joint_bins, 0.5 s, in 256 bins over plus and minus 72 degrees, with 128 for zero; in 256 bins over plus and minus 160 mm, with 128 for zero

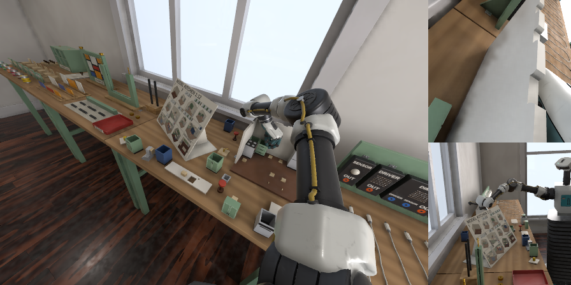R joints -33 119 63 112 -93 149, 318 -713 84, 0 -3 -100, -98 -17 0, 0, tips 15 38 124, 24 52 126, 6 54 125, -10 43 56, -22 42 51. Torso joints 199. Base. Head -45 30. Camera 145 -69 504, 51 -61 -60, -70 -71 13

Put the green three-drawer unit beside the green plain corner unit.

128 128 128 128 128 128 13 127 118 131 129 135 130 129 133 130 128 128 128 128 128 128 128 128 128 128 128 128
